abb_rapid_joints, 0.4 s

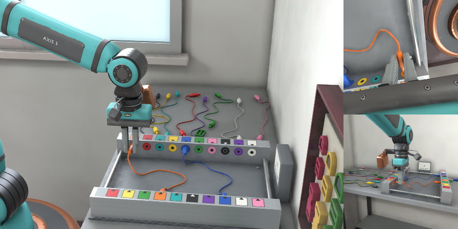R joints 7 -14 124 0 70 -97, 488 -51 60, 0 0 -100, -100 1 0, 12. Camera 710 -1123 651, -10 91 -41, 99 11 0
MoveAbsJ [6.9,-14.3,124.0,0.1,70.2,-96.5], vmax, fine, tool0;
g_MoveTo 12.3;

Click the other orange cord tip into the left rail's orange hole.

MoveAbsJ [5.7,-14.2,125.2,0.0,69.0,-95.4], vmax, fine, tool0;
g_MoveTo 0.3;
